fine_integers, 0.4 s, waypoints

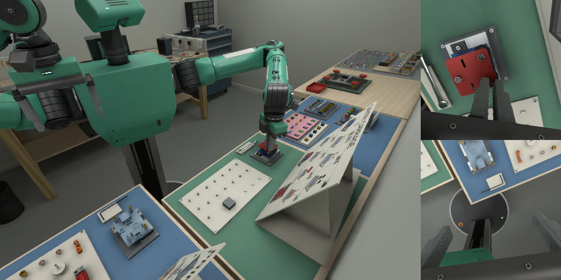R 363 -177 341, 0 0 -100, 0 -100 0, 110. L 455 387 70, 0 1 -100, 97 -26 0, 7. Camera 891 -115 556, -71 40 -58, 52 85 -5
36272,-17689,34127,31402,-8,-38,11000,45541,38689,6979,-24879,-19165,-111,693

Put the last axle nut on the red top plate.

36291,-17687,34116,31408,-12,-27,11000,45550,38651,6695,-30885,-5805,-105,37
